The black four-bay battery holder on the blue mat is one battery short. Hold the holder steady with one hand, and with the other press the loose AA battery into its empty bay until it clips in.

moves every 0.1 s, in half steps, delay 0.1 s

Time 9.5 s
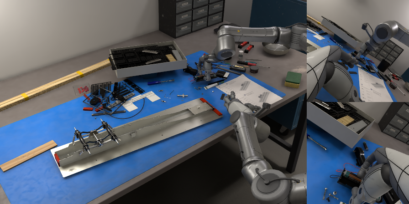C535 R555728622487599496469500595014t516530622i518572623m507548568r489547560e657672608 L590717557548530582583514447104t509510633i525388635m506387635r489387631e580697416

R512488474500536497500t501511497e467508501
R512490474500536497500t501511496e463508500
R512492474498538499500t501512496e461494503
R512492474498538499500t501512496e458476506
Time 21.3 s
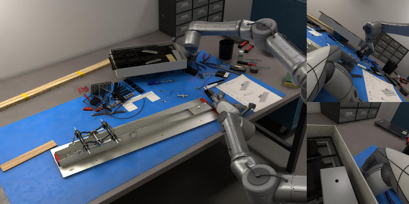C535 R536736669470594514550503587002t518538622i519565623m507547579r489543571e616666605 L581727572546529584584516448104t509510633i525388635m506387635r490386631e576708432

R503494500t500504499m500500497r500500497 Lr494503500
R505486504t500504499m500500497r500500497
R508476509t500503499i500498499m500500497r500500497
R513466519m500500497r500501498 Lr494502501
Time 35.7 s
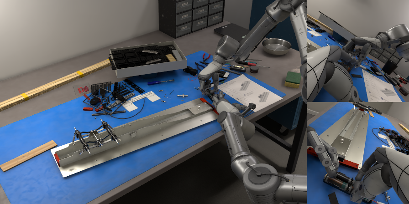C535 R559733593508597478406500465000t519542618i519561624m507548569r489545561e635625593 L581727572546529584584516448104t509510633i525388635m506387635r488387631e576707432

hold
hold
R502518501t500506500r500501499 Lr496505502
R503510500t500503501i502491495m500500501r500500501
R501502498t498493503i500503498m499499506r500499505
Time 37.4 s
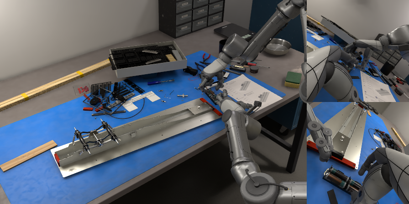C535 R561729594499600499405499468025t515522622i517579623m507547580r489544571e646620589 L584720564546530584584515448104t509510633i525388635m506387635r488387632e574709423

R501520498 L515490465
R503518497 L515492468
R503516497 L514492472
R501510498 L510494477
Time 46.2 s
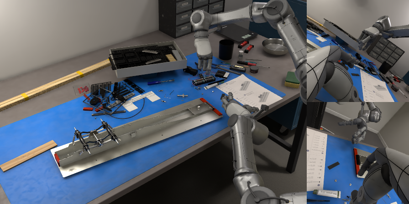C535 R556712609502600499504499400023t515523622i517577623m507547580r489544571e625642601 L587717555546529584584515448104t509510633i525388635m506387635r489387632e573712414

hold
hold
hold
hold
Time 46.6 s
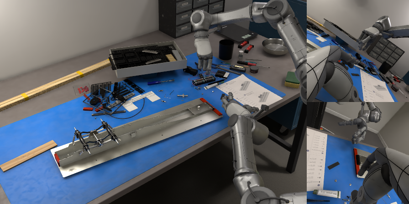C535 R556712609501600499504499400023t515523622i517577623m507547580r489544571e625642601 L587717555546529584584515448104t509510633i525388635m506387635r489387632e573712414

hold
hold
hold
hold
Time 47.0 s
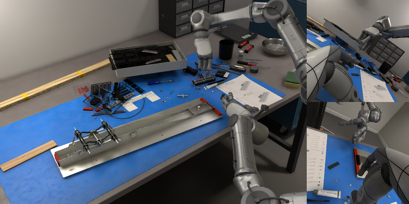C535 R556712609501600499504499400023t515523622i517577623m507547580r489544571e625642601 L587717555546529584584515448104t509510633i525388635m506387635r489387632e573712414

done
